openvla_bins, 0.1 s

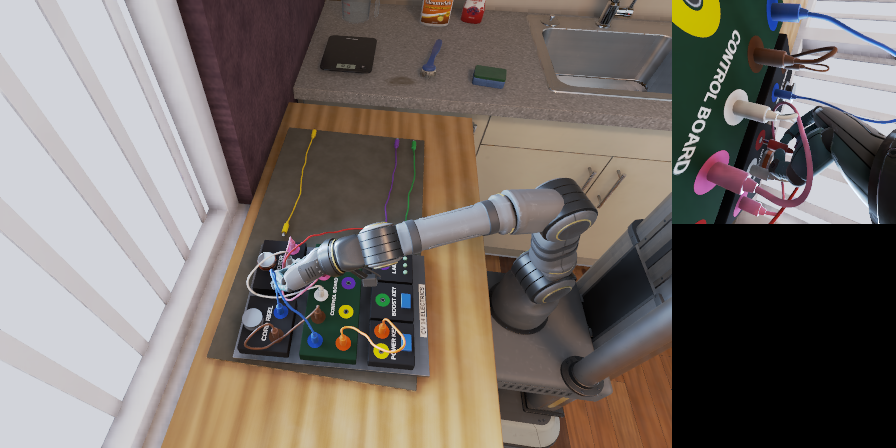R -101 90 755, -53 -4 85, -75 50 -44, 2, tips 14 28 91, 15 47 92, 5 38 53. Base. Camera 1623, -1 -61 -79

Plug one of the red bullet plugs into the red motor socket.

129 128 128 125 135 123 0 128 128 128 128 128 128 128 128 128 128 128 128
